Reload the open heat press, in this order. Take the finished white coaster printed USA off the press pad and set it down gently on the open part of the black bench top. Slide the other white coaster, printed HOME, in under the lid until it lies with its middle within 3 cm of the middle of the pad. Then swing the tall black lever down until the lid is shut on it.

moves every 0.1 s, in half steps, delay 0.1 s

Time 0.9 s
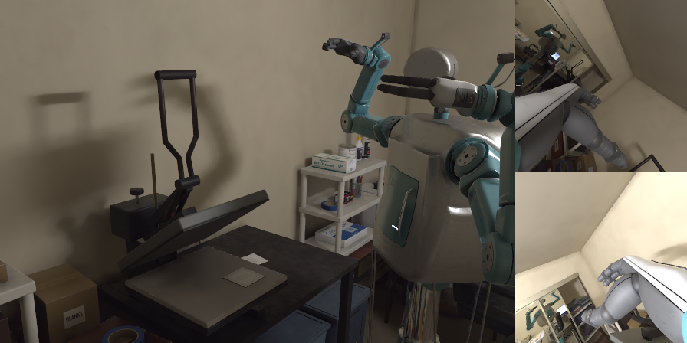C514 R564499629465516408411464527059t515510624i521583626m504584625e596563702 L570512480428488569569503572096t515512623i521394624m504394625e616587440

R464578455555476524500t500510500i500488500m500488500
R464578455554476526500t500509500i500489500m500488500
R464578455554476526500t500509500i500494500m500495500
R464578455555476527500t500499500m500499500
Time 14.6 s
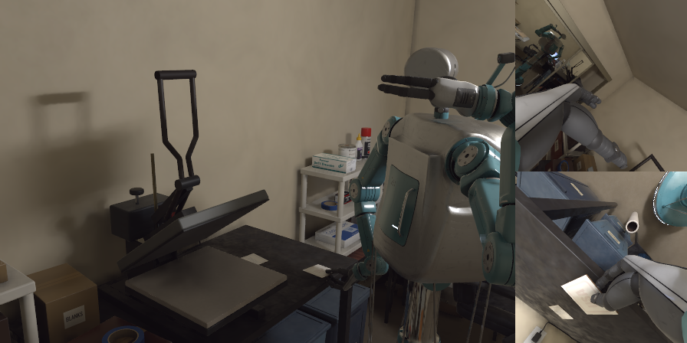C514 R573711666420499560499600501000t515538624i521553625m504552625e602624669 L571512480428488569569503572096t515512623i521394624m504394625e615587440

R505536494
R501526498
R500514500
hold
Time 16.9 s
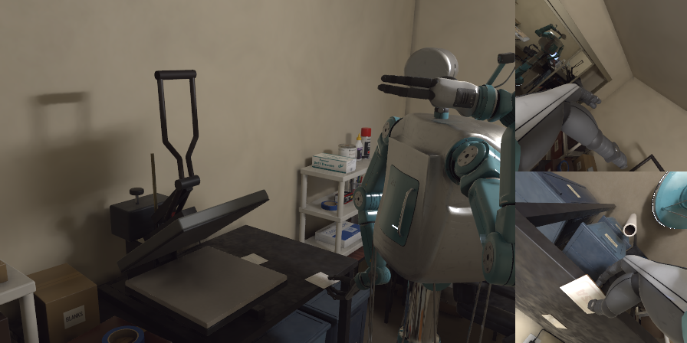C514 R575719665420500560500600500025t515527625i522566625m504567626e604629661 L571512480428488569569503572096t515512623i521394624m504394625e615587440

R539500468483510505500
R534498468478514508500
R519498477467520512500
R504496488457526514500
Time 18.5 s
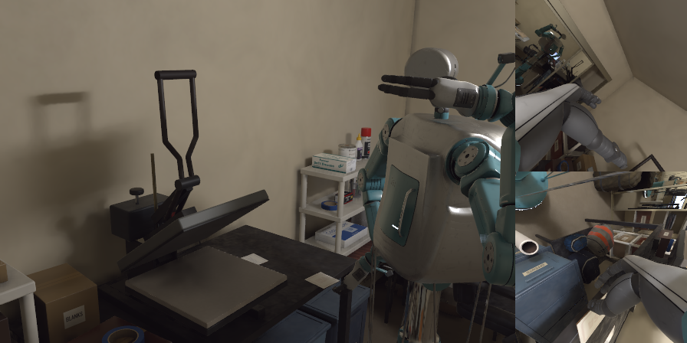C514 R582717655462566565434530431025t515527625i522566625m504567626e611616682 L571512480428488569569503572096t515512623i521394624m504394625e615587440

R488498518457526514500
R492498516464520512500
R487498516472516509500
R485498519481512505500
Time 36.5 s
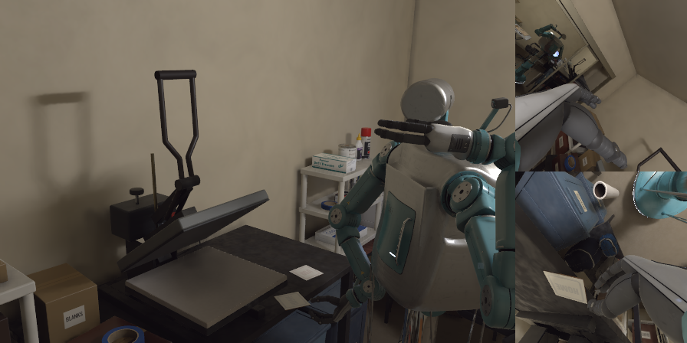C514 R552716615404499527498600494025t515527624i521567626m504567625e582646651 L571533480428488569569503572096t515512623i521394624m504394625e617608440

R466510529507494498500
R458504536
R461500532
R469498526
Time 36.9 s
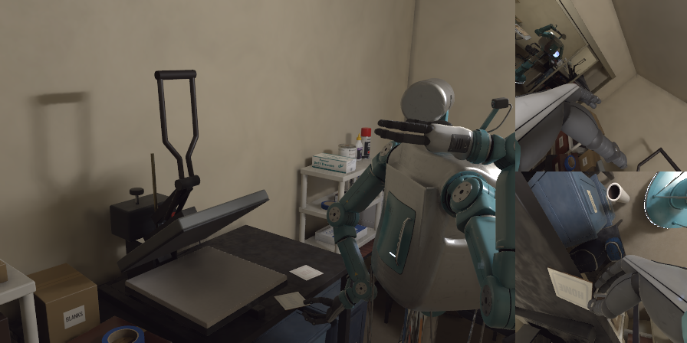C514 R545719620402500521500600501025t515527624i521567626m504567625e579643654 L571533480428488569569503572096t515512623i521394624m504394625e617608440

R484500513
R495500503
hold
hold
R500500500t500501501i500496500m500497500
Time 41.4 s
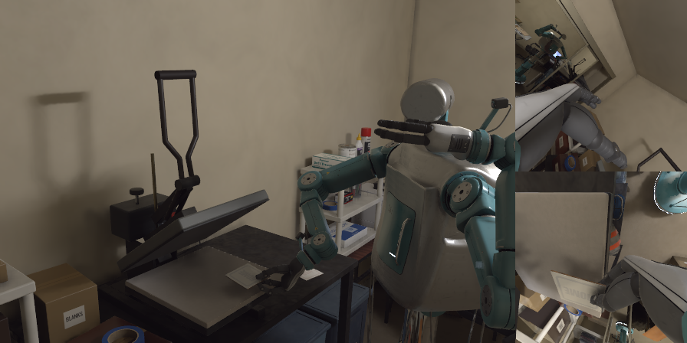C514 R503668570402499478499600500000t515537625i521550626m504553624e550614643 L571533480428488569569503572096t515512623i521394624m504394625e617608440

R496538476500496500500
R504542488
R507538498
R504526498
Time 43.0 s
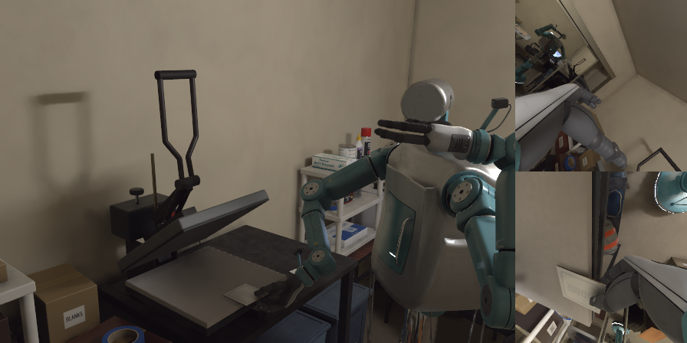C514 R503679566403499475499600500007t515533625i521554626m504557624e552621636 L571533480428488569569503572096t515512623i521394624m504394625e617608440

Rt500494500
hold
Ri500501499
Rm500501500
hold
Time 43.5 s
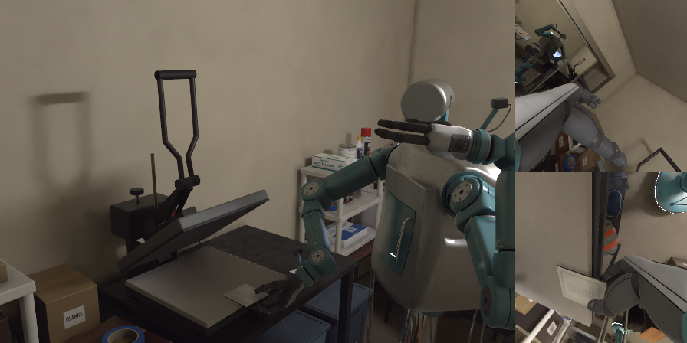C514 R503679566403499475499600500025t515526625i521567626m504566625e552621636 L571533480428488569569503572096t515512623i521394624m504394625e617608440

hold
R509500492497502497500
R526500477493506496500
R537500468486512499500
R535500467478518498500
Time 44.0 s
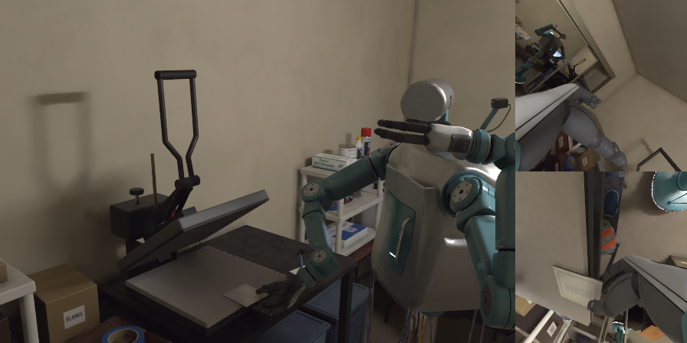C514 R506679564403500477501600497025t515526625i521567625m504567625e553622634 L570533480428488569569503572096t515512623i521394624m504394625e617608440

R524500473471524494500
R511498480461532494500
R504496485454536493500
R500496487452538492500
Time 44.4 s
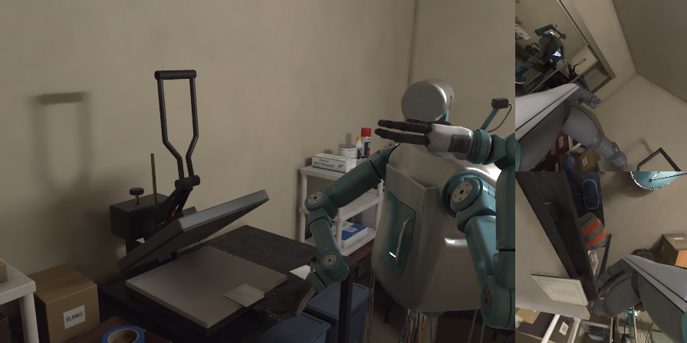C514 R511679558400500495502597476025t515526625i521567625m504567625e557628629 L571533480428488569569503572096t515512623i521394624m504394625e617608440

R501496486451538491500
R501496486451540491500e518518481
R500494487452540492500e515516481
R500494487452538492500
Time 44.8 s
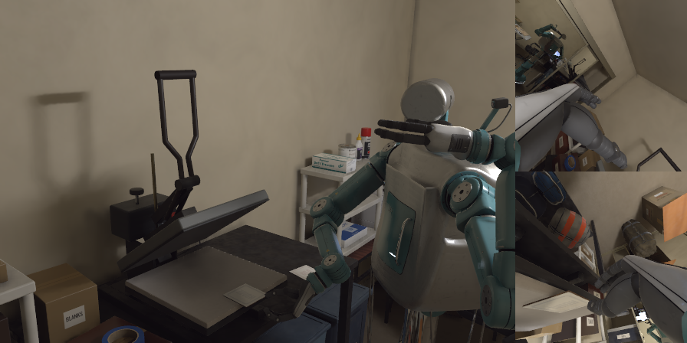C514 R511678557403510522495582443025t515526625i521567625m504567625e561633626 L571533480428488569569503572096t515512623i521394624m504394625e617608440

R499494489452538492500
R499492489452540492500
R499494489452540492500
R499494489451538494500
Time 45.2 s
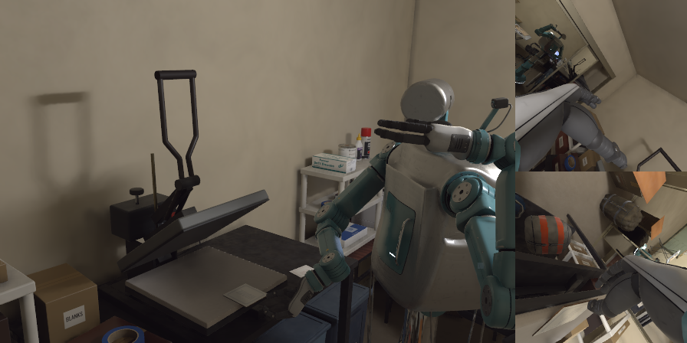C514 R511677555414528543479558421025t515526625i521567625m504567625e565637622 L571533480428488569569503572096t515512623i521394624m504394625e617608439

R496492492451538494500
R491494498451540491500
R488494506451540491500
R486494511452538492500
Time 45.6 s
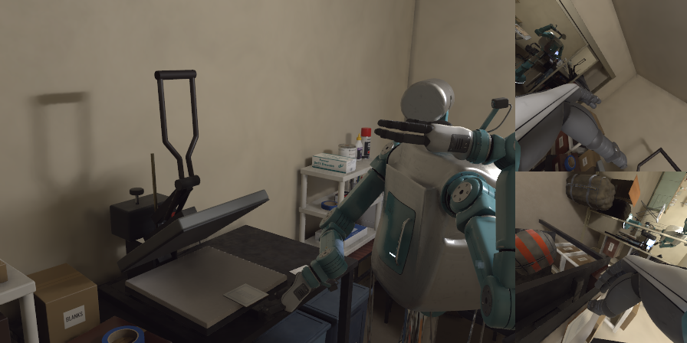C514 R511677554431550552457529415025t515526625i521567625m504567625e569640619 L571533480428488569569503572096t515512623i521394624m504394625e617608440

R484494513454536493500
R484496513457534493500e509508508
R486496511463532495500e506506508
R488498511468526495500
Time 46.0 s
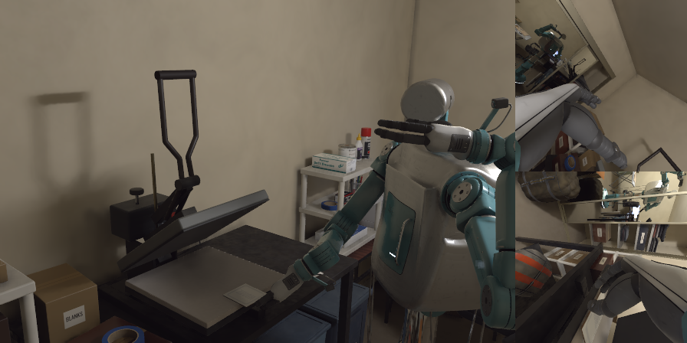C514 R508677556449571548435504424025t515526625i521567625m504567625e572643620 L571533480428488569569503572096t515512623i521394624m504394625e617608440

R486498514477518497500
R479498519487510497500
R471498526496506499500
R463496532499502502500
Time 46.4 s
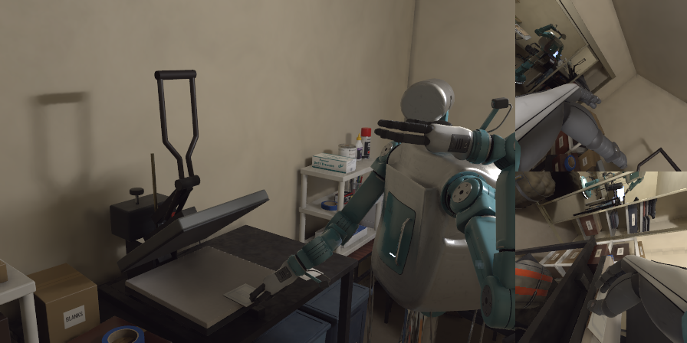C514 R505676559458581541425494434025t515526625i521567625m504567625e573644622 L571533480428488569569503572096t515512623i521394624m504394625e617608439

R457494537
R452498540
R446500547
R443502551t500501499
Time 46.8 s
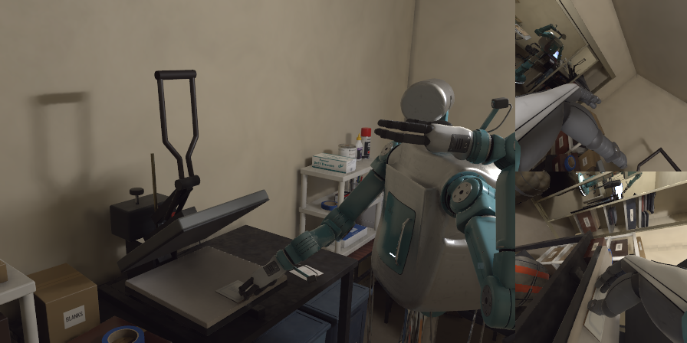C514 R497675566457581541424493435025t515526625i521566625m504567625e570642626 L571533480428488569569503572096t515512623i521394624m504394625e617608439

R441502553
R444502550
R453502542
R462502534
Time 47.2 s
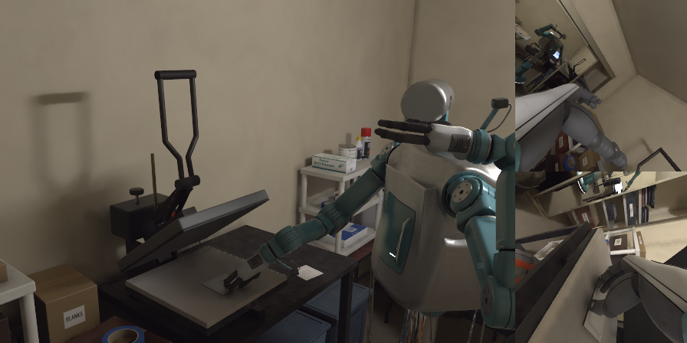C514 R485676577457581541424493435024t515527624i521566625m504567625e566639632 L571533480428488569569503572096t515512623i521394624m504394625e617608439

R475502521i501501501
hold
hold
hold
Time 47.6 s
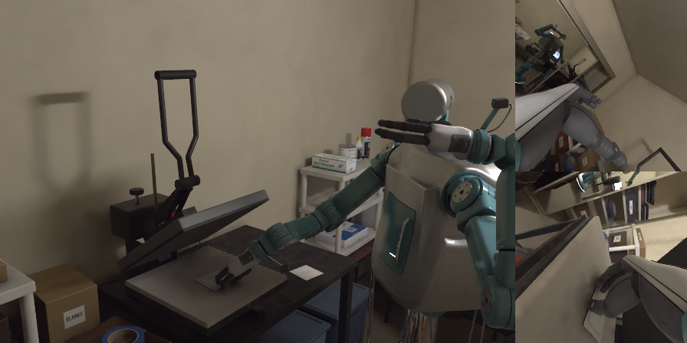C514 R479675582457581541424492435024t515527624i521566625m504567625e565637634 L571533480428488569569503572096t515512623i521394624m504394625e617608439

R507484495t500497500i500505500m500503500
R517464488t500491500i500512500m500509500
R536444481t500486501i500515500m500514500
R557438477t500483501i500516500m500517500e501498508
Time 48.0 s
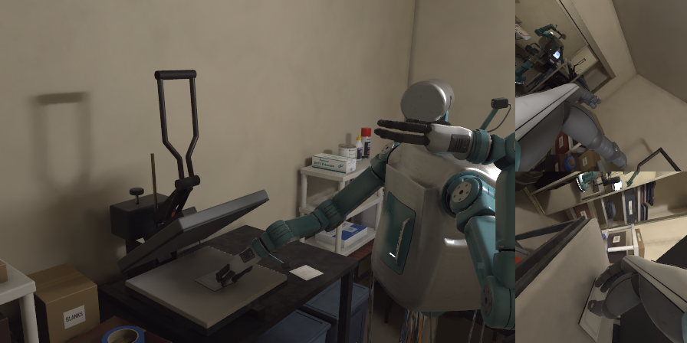C514 R480672581457581541424493435031t515524624i522571626m504570625e564637634 L570533480428488569569503572096t515512623i521394624m504394625e617608439

R574432475t500487500
R584428476
R578422481495504503500
R561414488490506510500
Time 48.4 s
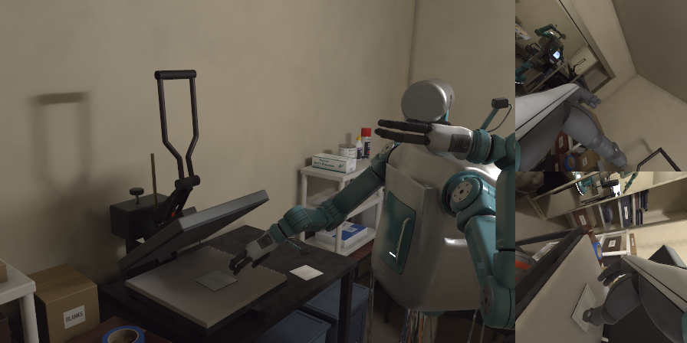C514 R495658576457581540424492435063t515508624i522586626m504586625e566637635 L571533480428488569569503572096t515512623i521394624m504394625e617608440

R540402499483510517500
R519392508478512524500
R501386514474514528500
R490384518470516530500e483484502
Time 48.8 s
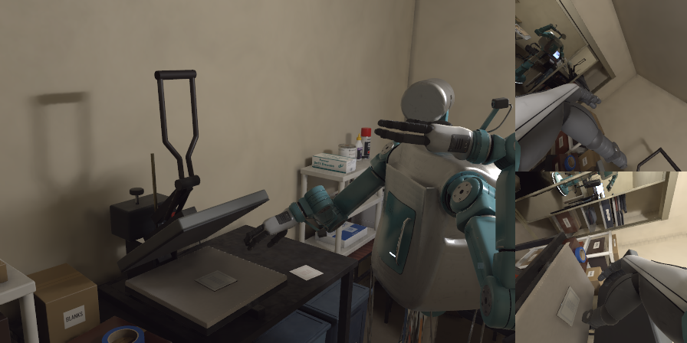C514 R504637575450580534423476442064t515507624i522586626m504587625e566637635 L571533480428488569569503572096t515512623i521394624m504394625e617608440

R485384521469516532500e480480502
R485384524471516533500e480480499
R483386527472514531500
R480388528474514528500
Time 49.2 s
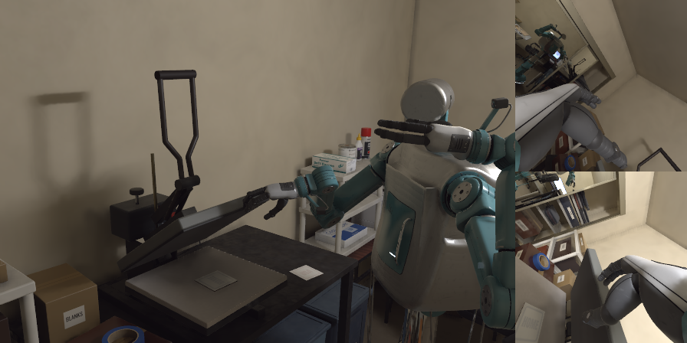C514 R501612580435572523426447459064t515507624i522587626m504587625e562634635 L571533480428488569569503572096t515512623i521394624m504394625e617608440

R475388531477512525500
R472390534478512524500
R468394539480510522500e470458502
R466396542482510522500e467448515
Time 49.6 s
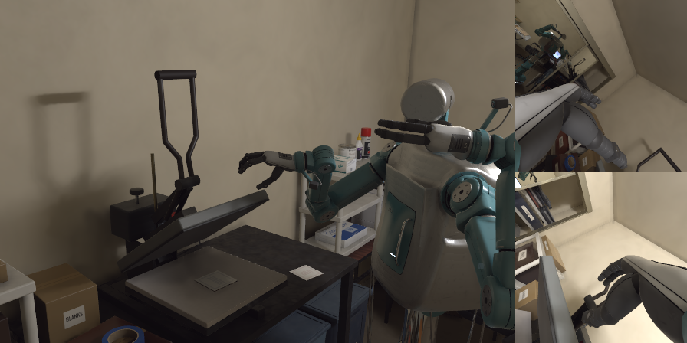C514 R496587586424563517435428477064t515507624i522587626m504587625e556627633 L571533480428488569569503572096t515512623i521394624m504394625e617608440

R463396545484510520500e468444518
R462396547485508519500e473446511
R462398547485506519500e477448507
R461398548483508517500e479450504
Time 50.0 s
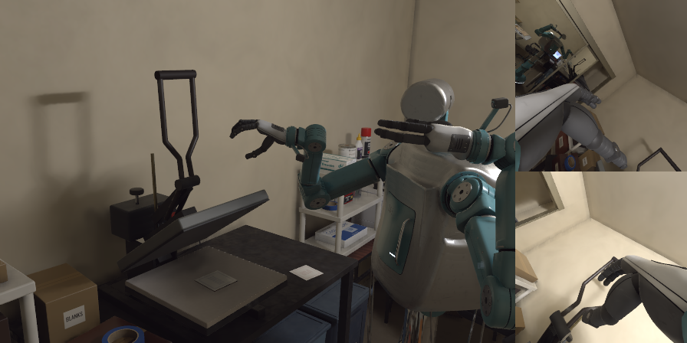C514 R488564595417553515445417491064t515507624i522587626m504587625e550616635 L571533480428488569569503572096t515512623i521394624m504394625e617608440

R461398548483508517500e480446502
R461398548486508517500
R461398548486508517500
R461398548485506519500
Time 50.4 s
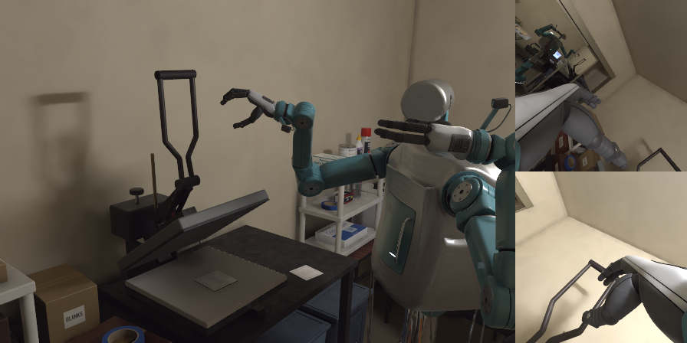C514 R479542606412544515456410504064t515507624i522587626m504587625e545603636 L571533480428488569569503572096t515512623i521394624m504394625e617608440

R462400547485506519500e489436507
R461404545486508517500e491428508
R457420540489506514500e495438503
R455444533491504511500
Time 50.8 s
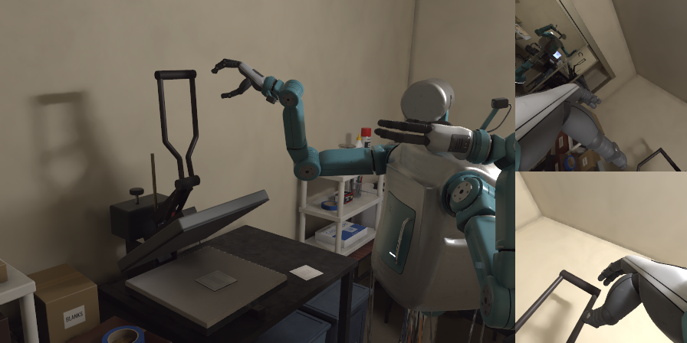C514 R470520616408535515467407516064t515507624i522587626m504587625e543589636 L571533480428488569569503572096t515512623i521394624m504394625e617608440

R450474524494504508500
R446500515
R451512509
R462512505
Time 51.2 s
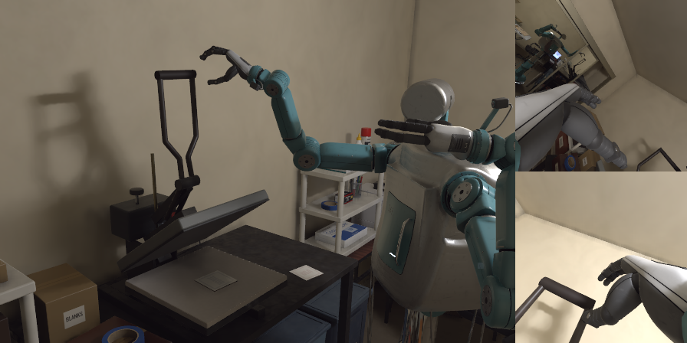C514 R460513621406531516473406522064t515507624i522587626m504587625e542582635 L571533480428488569569503572096t515512623i521394624m504394625e617608440

R480508502
R494502501
hold
hold
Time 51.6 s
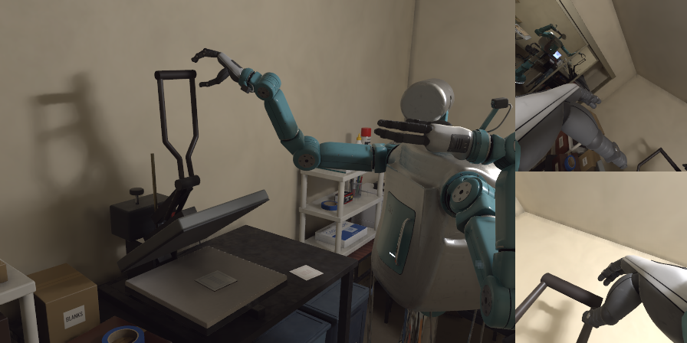C514 R454515622406531516473406522064t515507624i522587626m504587625e542582634 L571533480428488569569503572096t515512623i521394624m504394625e617608440

hold
Re503488525
Re506478546
Re510472552
Re512464551
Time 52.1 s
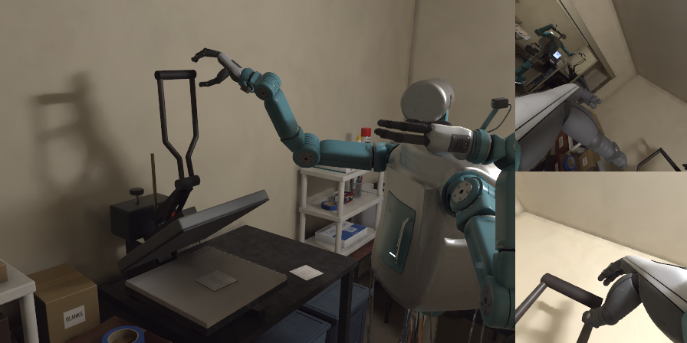C514 R454515622406530516473406522064t515507624i522587626m504587625e543579639 L571533480428488569569503572096t515512623i521394624m504394625e617608440

Re515460548
R500498500500498500500e514460540
R500500500e515460535
Re518458532
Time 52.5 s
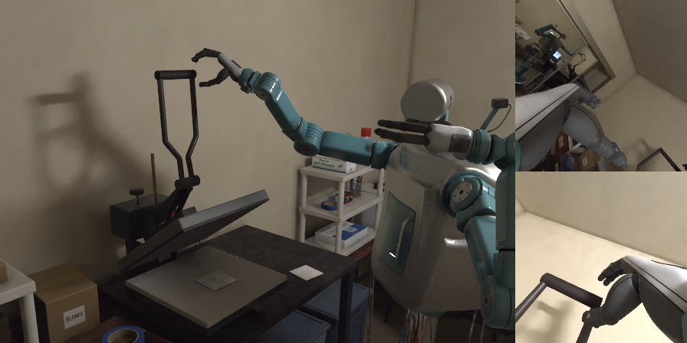C514 R454514622406530516473406521064t515507624i522587626m504587625e546571649 L571533480428488569569503572096t515512623i521394624m504394625e617608440

Re520456529
Re519454521
Re520452516
Re521454515
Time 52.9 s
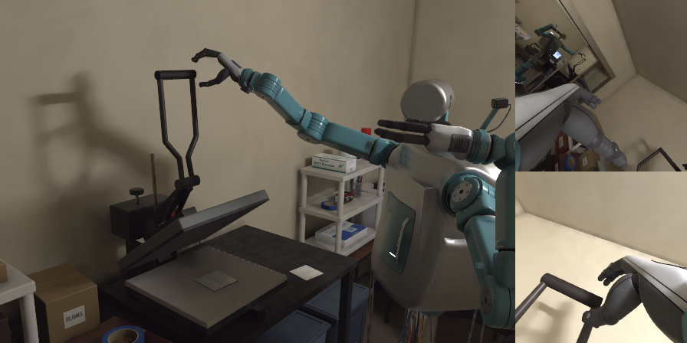C514 R454515622406530516474406521064t515507624i522587626m504587625e550562655 L571533480428488569569503572096t515512623i521394624m504394625e617608440

Re522454511
Re523454506
Re524452502
Re524452499
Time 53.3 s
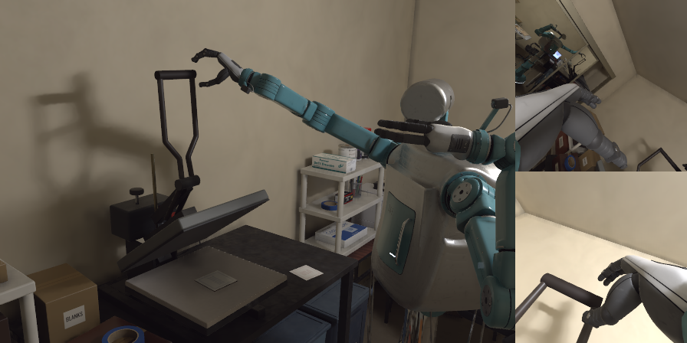C514 R454515622406530516474406521064t515507624i522587626m504587625e554552657 L571533480428488569569503572096t515512623i521394624m504394625e617608439

Re525454495
Re526454490
Re526456487
Re520464488
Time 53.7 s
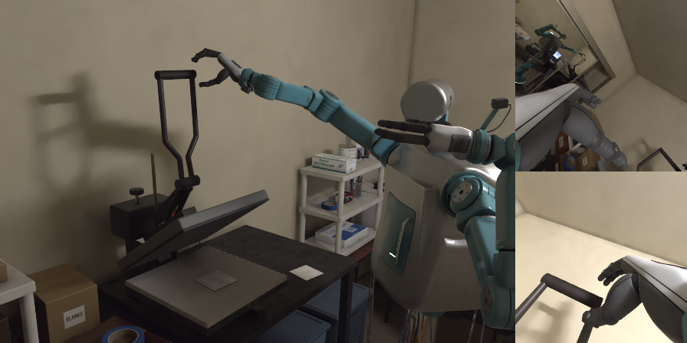C514 R454515622406530515473406521064t515507624i522587626m504587625e560542656 L571533480428488569569503572096t515512623i521394624m504394625e617608439

hold
hold
hold
hold
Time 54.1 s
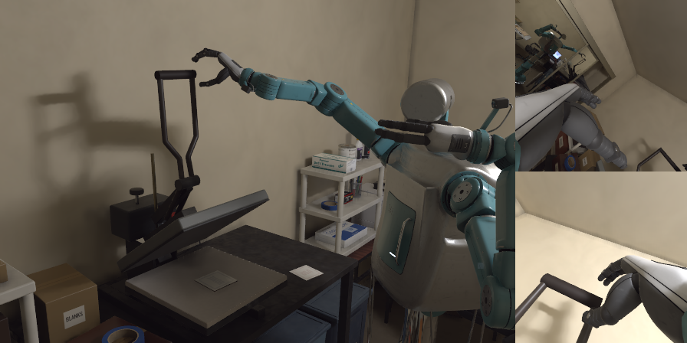C514 R455514622406530515473406521064t515507624i522587626m504587625e562538655 L571533480428488569569503572096t515512623i521394624m504394625e617608440

R485506503t500503500m500499500
R469510506t500507500i499496500m500495500
R458514507
R452516508t500505500i500496500m500495500
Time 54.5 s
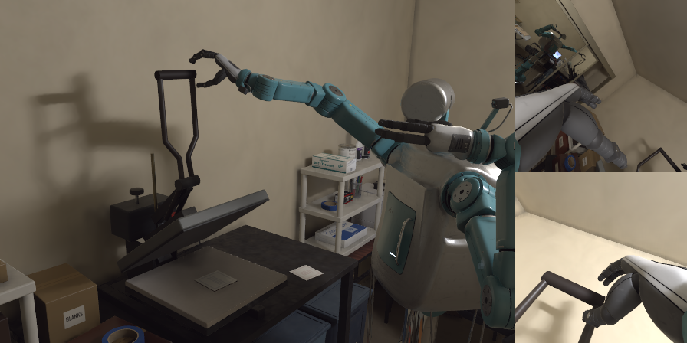C514 R451516623406530516473406521061t515509624i521586626m504586625e561539653 L571533480428488569569503572096t515512623i521394624m504394625e617608440

R454516506t500504500i500496500m500495500
R458514507t500504500i500496500m500495500
R467510506i500496500m500495500e484512469
R473508504t500503500i500495500m500495500
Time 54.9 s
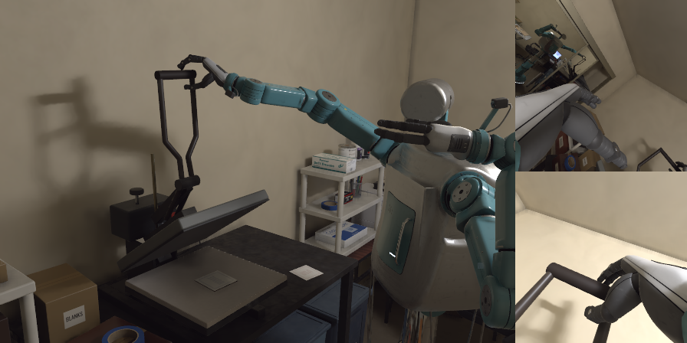C514 R442519624406531516473406521049t515515624i521581626m504579625e555544647 L570533480428488569569503572096t515512623i521394624m504394625e617608440

R486502501t500503500i500495500m500495500
R494502501t500504500i500494500m500495500
Ri500494500m500495500
Rt500504500i500494500m500495500
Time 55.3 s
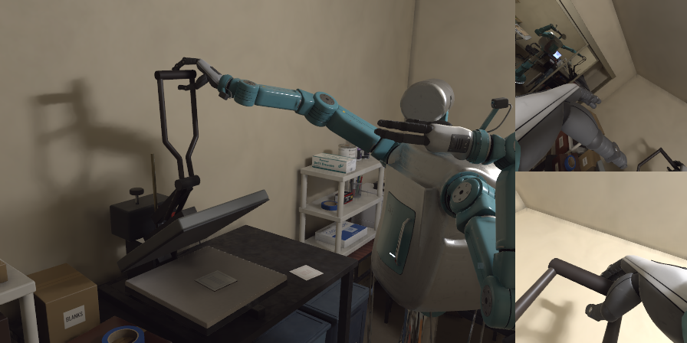C514 R438520625406530515473406521040t515519624i521575626m504573625e554545644 L570533480428488569569503572096t515512623i521394624m504394625e617608439

Rt500504500i500494500m500495500
R504500498t500504500i500494500m500495500
R517504485497500497500t500504500i500494500m500495500
R534508474494500492500t500504500i500493500m500495500
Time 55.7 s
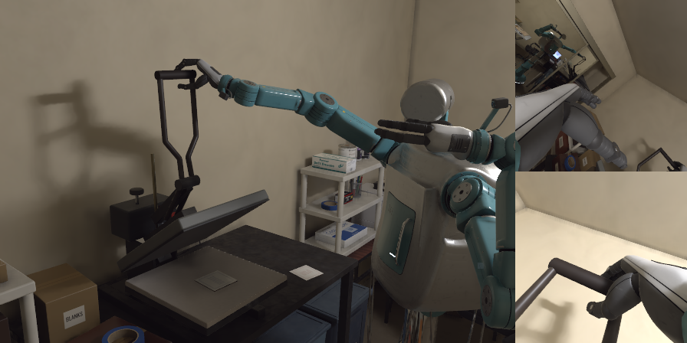C514 R438520625406530515473406521029t515523624i521567626m504567625e554545644 L571533480428488569569503572096t515512623i521394624m504394625e617608439

R553514458492500488500t500504500i500498499m500495500
R572520440489500486500t500504500m500495500
R582526430488500483500t500505500i500493498m500495500e524470512
R582530430488500483500t500505500i500493499m500499500e522470505
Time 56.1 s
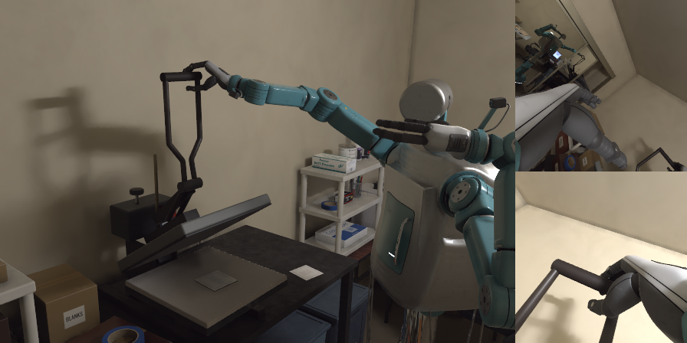C514 R448523618409538514467410528024t515528624i521572627m504562626e558541648 L570533480428488569569503572096t515512623i521394624m504394625e617608439

R580534434488500483500t500504500i500495499m500500499e518474500
R576540435487498481500t500504500e515480494
R576544435487498481500t500504500
R577546434487500481500t500504500i499495499
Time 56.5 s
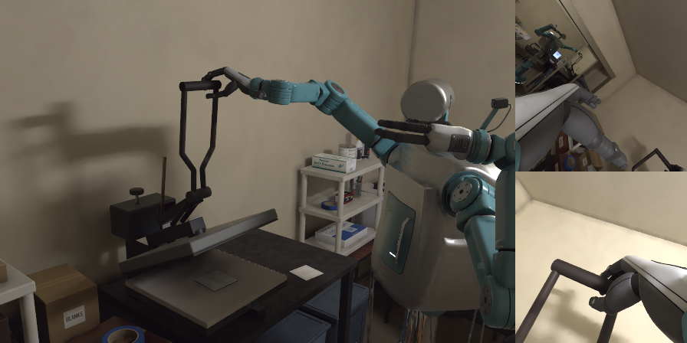C514 R464529604414550509456418536020t515533624i522574627m504562626e562536648 L570533480428488569569503572096t515512623i521394624m504394625e617608440

R576548433487500481500t500504500m500499500
R573552436488500480500t500504500i499495499e503488477
R571554439488500480500t500504500i500496499e503488474
R569554440488500483500t500504500i500497499e500494472
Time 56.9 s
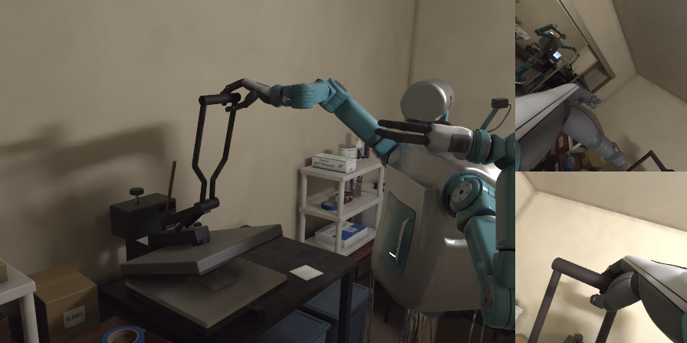C514 R480539591421561504447428544015t516537624i521574626m504562626e563533645 L571533480428488569569503572096t515512623i521394624m504394625e617608440

R563554445488500483500t500504500e496498473
R555552452490498484500t499500500i500498500
R547544458492498488500t500506497i499493499m500496499
R540540463493500489500t502516492i499485497m500493497
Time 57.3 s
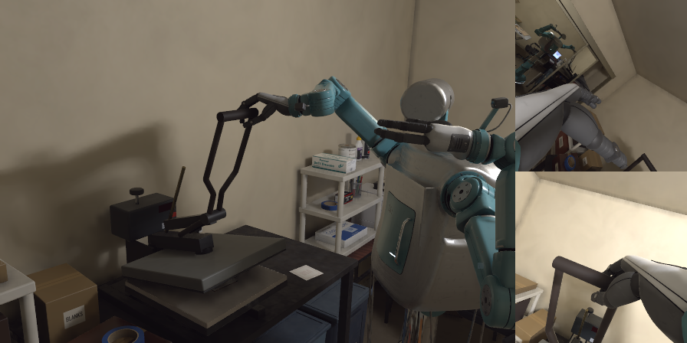C514 R493549580428569498439438550012t516541624i521575626m504562626e562532640 L571533480428488569569503572096t515512623i521394624m504394625e617608440

R535536469493500489500t503526486i499478494m500490495
R530534473495500491500t503522488i499480494m500491496
R527528476495500493500t502515492
R525522479495500493500i500488497m500497499
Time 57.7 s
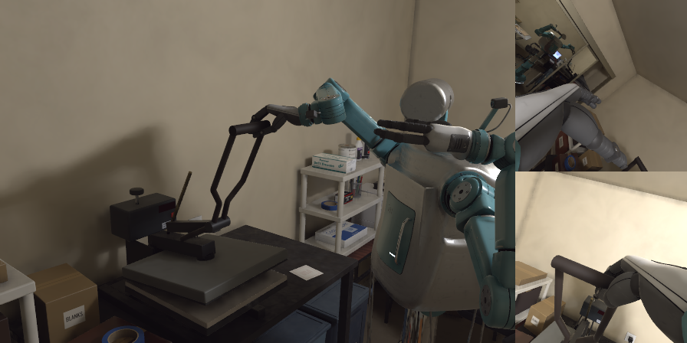C514 R501557574433574494435445553000t517554618i521565623m504554622e561534636 L570533480428488569569503572096t515512623i521394624m504394625e617608440

R521518484495500493500t502515492m500497499
R517514485494500495500t503517490
R513510490495500496500t503518490e502496491
R508504494497500497500
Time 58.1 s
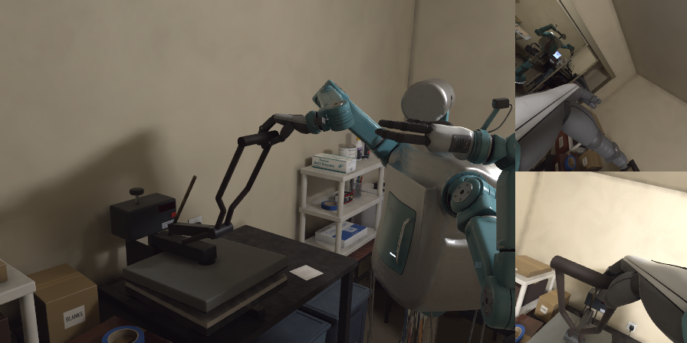C514 R506563569437577491432450554000t516551620i521562623m504552622e559535633 L571533480428488569569503572096t515512623i521394624m504394625e617608440

R505500497497502497500i500490497
R504498498495502496500
R504498498495500496500e504496498
R504498498495500496500i499491497e510490498
